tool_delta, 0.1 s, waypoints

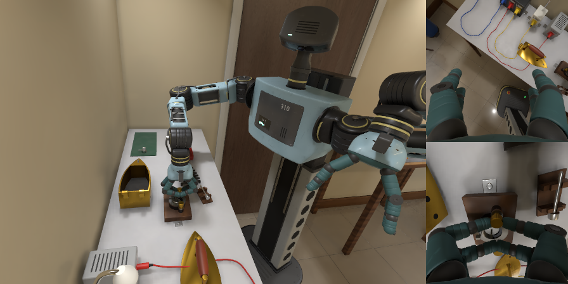R -65 544 606, 3 99 -12, 98 -1 18, 11, tips 19 -14 108, 19 13 108, -19 5 104, -19 -6 103. L 279 266 315, -32 90 -30, -74 -4 68, 112, tips 19 66 131, 19 -66 131, -19 -66 131, -19 66 131. Base. Camera 583, 4 46 89, 100 -10 0

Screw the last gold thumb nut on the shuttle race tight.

R504491499508500553489t500513490i500481483m500490491r500510492 L499500499 B500500500
